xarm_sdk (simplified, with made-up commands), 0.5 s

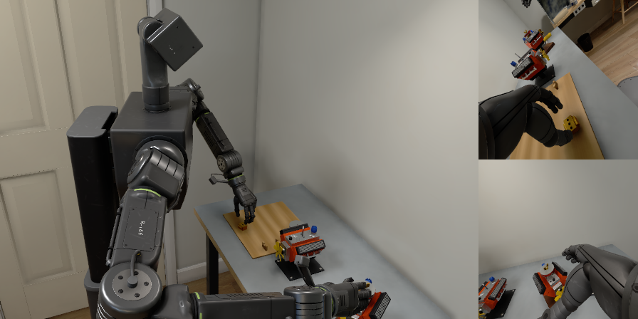R 449 -327 274, 1 81 -58, 100 -1 1, 81, tips 12 -21 97, 17 101 98, 3 101 98, -11 101 96, -23 96 79. L 286 254 53, 0 0 -100, -59 81 0, 39, tips 13 -14 104, 20 -65 105, 6 -65 105, -8 -34 56, -18 -32 50. Base. Camera 206 -1035 940, 4 89 -45, 100 -4 2
right.set_servo_cartesian([449.0, -326.7, 274.4, 179.3, -54.4, 89.9])
right.set_gripper_position(850)
right.move_thumb(12.5, -21.5, 97.0)
right.move_index(17.4, 100.7, 97.6)
right.move_middle(3.1, 100.8, 98.5)
right.move_ring(-10.6, 101.3, 95.5)
right.move_little(-23.3, 96.4, 79.3)
left.set_servo_cartesian([286.2, 253.8, 52.7, 179.8, 0.1, -143.9])
left.set_gripper_position(408)
left.move_thumb(12.8, -13.8, 104.3)
left.move_index(19.7, -65.0, 105.1)
left.move_middle(5.6, -65.3, 105.3)
left.move_ring(-8.4, -34.1, 55.8)
left.move_little(-18.3, -32.3, 49.8)
base.move(0.0, 0.0, 0.0)

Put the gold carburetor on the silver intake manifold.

right.set_servo_cartesian([448.8, -326.6, 274.5, 179.3, -54.4, 89.9])
right.move_thumb(11.6, -20.8, 97.7)
right.move_index(17.3, 100.1, 97.8)
right.move_middle(3.2, 100.4, 99.1)
right.move_ring(-10.5, 101.0, 95.1)
right.move_little(-23.5, 97.6, 77.9)
left.set_servo_cartesian([286.0, 255.8, 21.9, 180.3, 0.4, -144.4])
left.set_gripper_position(355)
left.move_thumb(12.8, -15.9, 104.3)
left.move_index(19.7, -63.0, 105.1)
left.move_middle(5.7, -63.3, 105.3)
left.move_ring(-8.4, -33.1, 55.8)
left.move_little(-18.1, -32.3, 49.8)
base.move(0.1, -0.1, 0.0)
